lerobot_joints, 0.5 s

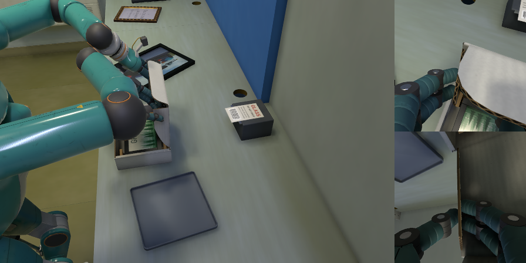R joints 107 21 -81 100 51 -116 36, 501 6 184, 63 -40 -67, 52 86 -2, 0, tips 0 -7 145, 12 7 146, -12 7 146. L joints 81 67 -58 126 -133 90 -6, 536 205 182, 61 11 -79, 15 -99 -2, 0, tips 0 5 144, 12 -8 146, -12 -10 147. Torso joints 434. Base. Camera 360 -697 787, 25 68 -69, 94 -35 -1
{"right_j1.pos": 107.0, "right_j2.pos": 20.6, "right_j3.pos": -81.0, "right_j4.pos": 100.3, "right_j5.pos": 50.6, "right_j6.pos": -115.9, "right_j7.pos": 36.4, "right_grip.pos": 0, "right_thumb_x.pos": 0.0, "right_thumb_y.pos": -7.4, "right_thumb_z.pos": 144.8, "right_index_x.pos": 11.5, "right_index_y.pos": 6.7, "right_index_z.pos": 145.8, "right_middle_x.pos": -11.5, "right_middle_y.pos": 6.6, "right_middle_z.pos": 145.6, "left_j1.pos": 80.7, "left_j2.pos": 66.5, "left_j3.pos": -57.7, "left_j4.pos": 126.1, "left_j5.pos": -132.8, "left_j6.pos": 90.2, "left_j7.pos": -6.3, "left_grip.pos": 0, "left_thumb_x.pos": 0.0, "left_thumb_y.pos": 5.3, "left_thumb_z.pos": 144.5, "left_index_x.pos": 11.5, "left_index_y.pos": -7.7, "left_index_z.pos": 145.7, "left_middle_x.pos": -11.5, "left_middle_y.pos": -9.9, "left_middle_z.pos": 146.7, "t1.pos": 434.2, "forward.pos": 0.0, "left.pos": 0.0, "turn_left.pos": 0.0}

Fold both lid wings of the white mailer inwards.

{"right_j1.pos": 108.2, "right_j2.pos": 21.9, "right_j3.pos": -82.0, "right_j4.pos": 102.1, "right_j5.pos": 51.7, "right_j6.pos": -113.7, "right_j7.pos": 35.7, "right_grip.pos": 0, "right_thumb_x.pos": 0.0, "right_thumb_y.pos": -2.4, "right_thumb_z.pos": 142.3, "right_index_x.pos": 11.5, "right_index_y.pos": 3.3, "right_index_z.pos": 144.9, "right_middle_x.pos": -11.5, "right_middle_y.pos": 3.6, "right_middle_z.pos": 144.1, "left_j1.pos": 80.3, "left_j2.pos": 67.8, "left_j3.pos": -57.3, "left_j4.pos": 126.5, "left_j5.pos": -132.3, "left_j6.pos": 87.8, "left_j7.pos": -8.6, "left_grip.pos": 0, "left_thumb_x.pos": 0.0, "left_thumb_y.pos": 0.8, "left_thumb_z.pos": 142.0, "left_index_x.pos": 11.5, "left_index_y.pos": -3.7, "left_index_z.pos": 144.7, "left_middle_x.pos": -11.5, "left_middle_y.pos": -4.9, "left_middle_z.pos": 145.2, "t1.pos": 433.7, "forward.pos": 0.1, "left.pos": 0.2, "turn_left.pos": 0.0}
